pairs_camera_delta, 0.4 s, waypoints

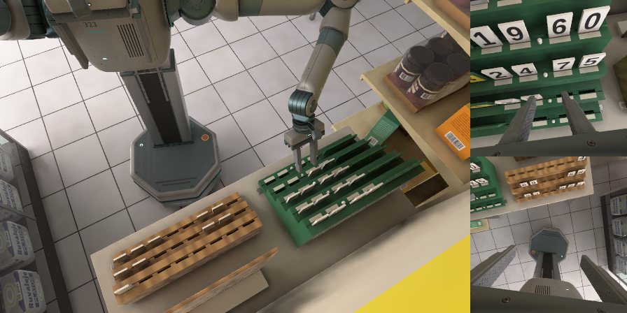R -260 -216 660, -1 43 90, -99 12 -7, 128. L 254 30 1074, 20 73 65, -88 43 -22, 51. Base. Camera 1150, 1 -43 -90

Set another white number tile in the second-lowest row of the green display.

R: position x=+0 y=+1 z=+0 rotation rx=+0.0 ry=+0.1 rz=+0.0 | L: position x=-142 y=+67 z=-35 | base forward=+0 left=+0 turn_left=+0.0
